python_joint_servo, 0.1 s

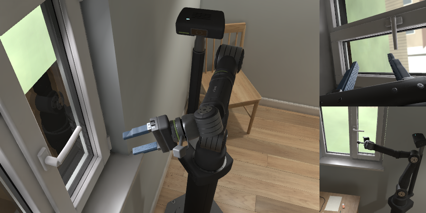R joints 48 -2 79 -67 70 -23, 179 -460 1437, -35 -89 -28, -8 -27 96, 70. Camera 681 -641 2113, -62 34 -71, 48 88 0
arm.servo_j([0.833, -0.032, 1.375, -1.166, 1.214, -0.394])
arm.gripper.move(0.070)

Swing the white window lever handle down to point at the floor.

arm.servo_j([0.921, 0.007, 1.361, -1.306, 1.088, -0.322])
